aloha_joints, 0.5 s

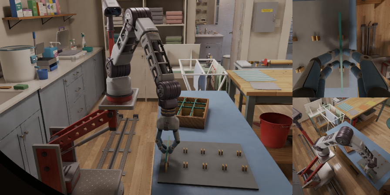R joints 60 44 96 -6 35 129, 546 -543 58, -1 -11 -99, -100 7 0, 6, tips 18 -11 147, 18 11 147, -18 11 147, -18 -12 147. Torso joints 470. Base. Camera 537 -1489 620, -8 94 -33, 100 7 -2
[1.048, 0.762, 1.676, -0.111, 0.618, 2.254, 0.05, 0.018, -0.011, 0.147, 0.018, 0.011, 0.147, -0.018, 0.011, 0.147, -0.018, -0.012, 0.147, 0.470, 0.000, 0.000, 0.000]

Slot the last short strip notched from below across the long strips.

[1.048, 0.761, 1.676, -0.111, 0.619, 2.254, 0.00, 0.018, 0.000, 0.142, 0.018, -0.003, 0.141, -0.018, -0.005, 0.141, -0.018, 0.003, 0.142, 0.470, 0.000, 0.000, 0.000]
